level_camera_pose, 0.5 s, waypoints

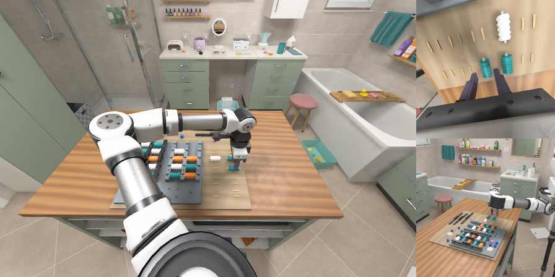R 114 524 389, 0 100 -1, -1 1 100, 36. Base. Camera 590, 0 70 71, 100 0 0
R528631347500600499499501600036 B500500500

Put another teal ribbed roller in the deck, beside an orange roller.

R529640348500600499500501600036
